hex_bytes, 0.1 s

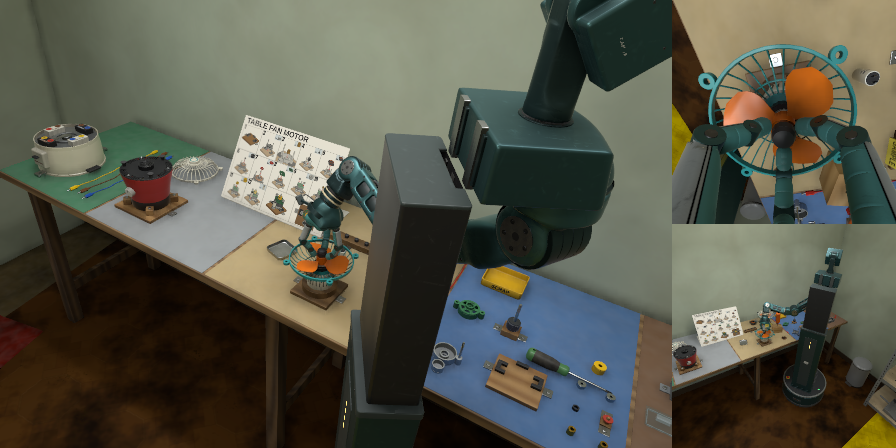R 24 806 1058, 1 100 0, 95 -1 31, 30, tips 0 -24 152, 20 11 152, -20 11 152. Base. Camera 1747, 4 56 83, 100 -7 0

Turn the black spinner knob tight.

7FE8037F880B7F0607D97800800800800800800800800800800800800
